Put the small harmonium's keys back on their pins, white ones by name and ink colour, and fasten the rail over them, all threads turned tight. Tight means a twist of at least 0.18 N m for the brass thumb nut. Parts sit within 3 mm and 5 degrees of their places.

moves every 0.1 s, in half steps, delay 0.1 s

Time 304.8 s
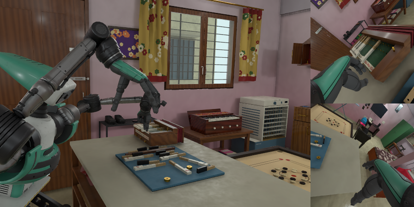C508 R486525425500600500600500502096t515488623i521606624m504606625r487607622l472604602e423532372 L488588613498600504513504401018t516470624i524436625m506436626r490460566l479460559e409548606

L508514370496504502500
L508516370496500500500
L507518369497496499500e557476462
L507518369497492499500e565468450
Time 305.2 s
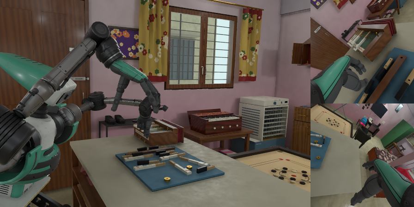C508 R486525425500600500600500502096t515488623i521606624m504606625r487607622l472604602e423532372 L489591582499600503512503401018t516470624i524436625m506436626r490460566l479460559e421543599

L507518369497488499500e569456435
L507520369496484500500e566446420
L506520371496480500500e566450409
L507520373497476499500e562460402
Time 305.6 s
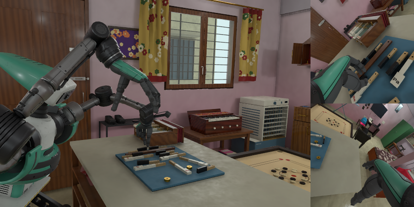C508 R486525425500600500600500502096t515488623i521606624m504606625r487607622l472604602e423532372 L490595558499600502521502402018t516470624i524436625m506436626r490460566l479460559e431535588

L506522376497474499500e555470401
L503524390497474499500e548482405
L505520407497476499500e536494421
L503516432497482499500e523496441
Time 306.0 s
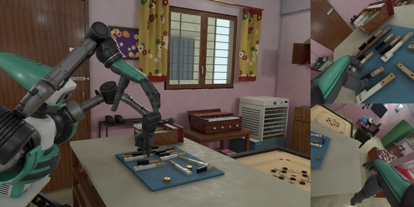C508 R486525425500600500600500502096t515488623i521606624m504606625r487607622l472604602e423532372 L491599534500600502538502408018t516470624i524436625m506436626r490460566l479460559e443529568

L501512455497488499500e514492454
L501506479497494499500e502490477
hold
L500500500
